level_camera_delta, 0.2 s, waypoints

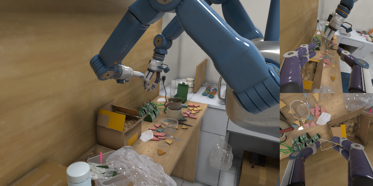R 56 337 1031, -24 97 -2, -68 -18 -71, 30, tips 0 -24 145, 12 23 146, -12 24 146. L -24 246 893, 43 37 82, 90 -17 -39, 56, tips 0 37 146, 12 -36 147, -12 -36 146. Camera 607, 0 34 94, 100 -1 0

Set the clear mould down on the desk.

R520540533512515498485t500508498i500493499m500493499 L500500499500500500501t500500500i500499500m500500500
